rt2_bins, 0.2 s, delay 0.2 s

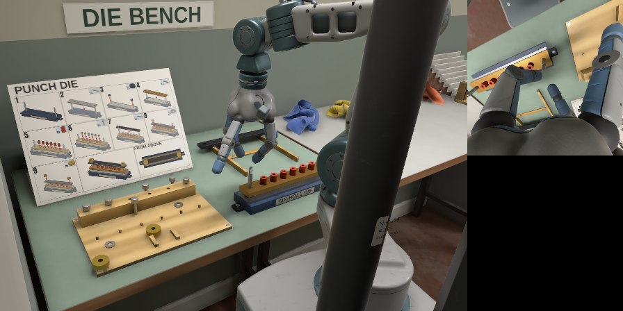R 414 50 126, 0 0 -100, 85 53 0, 22, tips 0 -20 157, 119 0 143, 0 20 157, -116 0 145. Base. Camera -296 411 514, 81 -37 -44, -40 -92 4

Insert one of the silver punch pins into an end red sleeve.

0 146 165 112 127 127 119 220 128 128 128 128 128 128 128 128 128 127 128 128 128 128 128
